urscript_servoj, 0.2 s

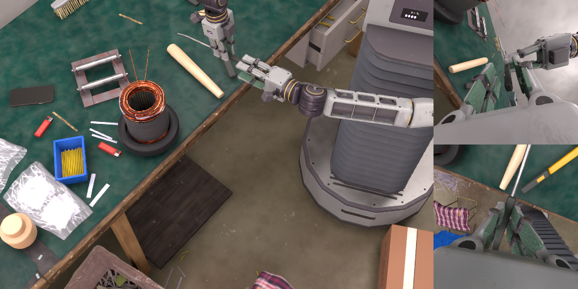R joints 31 140 -65 130 125 -49 95, 243 -560 225, 5 12 -99, -94 34 0, 15. L joints 46 -15 -81 72 -68 30 -159, 288 -476 225, -34 -93 -13, -4 -13 99, 36. Torso joints 385. Camera 1294 -200 1641, -45 -18 -87, -29 96 -4
servoj([0.5423, 2.4489, -1.1365, 2.2679, 2.1736, -0.8563, 1.6511]) # right
rq_move(220) # right
servoj([0.8104, -0.2608, -1.4135, 1.2539, -1.1872, 0.5314, -2.7767]) # left
rq_move(172) # left
set_torso([0.385])

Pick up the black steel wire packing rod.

servoj([0.5434, 2.4493, -1.1369, 2.2673, 2.1747, -0.8572, 1.6497]) # right
rq_move(255) # right
servoj([0.8093, -0.2629, -1.4121, 1.2487, -1.1859, 0.5342, -2.7796]) # left
rq_move(254) # left
